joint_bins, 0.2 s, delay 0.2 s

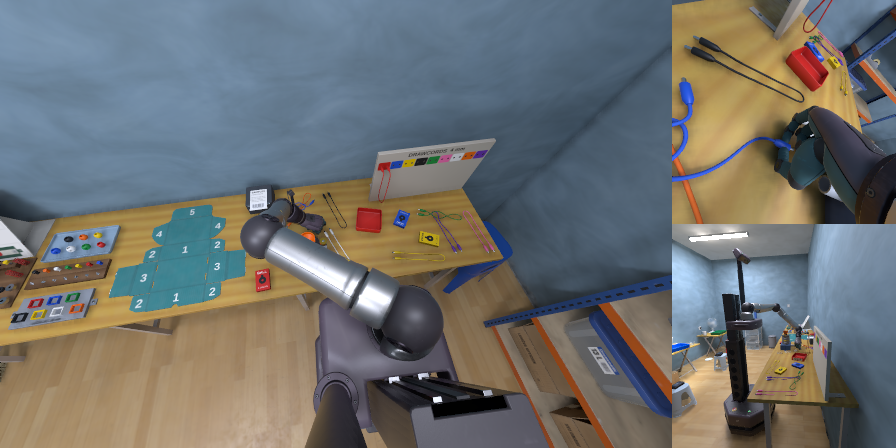R joints -55 90 -39 64 16 58 122, 531 188 -3, 0 0 -100, 0 -100 0, 0, tips 18 36 105, 20 56 107, 7 45 63, -10 42 56, -22 42 51. Torso joints 791. Base. Camera 10 149 901, 51 -5 -86, -10 -99 0

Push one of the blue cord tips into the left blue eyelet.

128 128 128 128 128 128 128 0 128 128 128 128 128 128 128 128 128 128 128 128 128 128 128 128 128 128 128
